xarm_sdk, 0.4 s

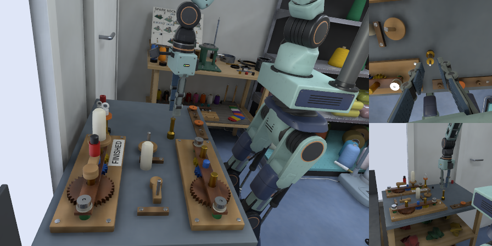R 451 89 116, 0 0 -100, 18 -98 0, 32. Base. Camera 572 824 447, -19 -87 -46, -98 14 15
arm.set_servo_cartesian([451.1, 89.4, 116.4, -179.8, -0.1, 10.4])
arm.set_gripper_position(195)
base.move(0.0, 0.0, 0.0)

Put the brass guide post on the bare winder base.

arm.set_servo_cartesian([451.6, 90.1, 76.1, -180.3, -0.1, 10.3])
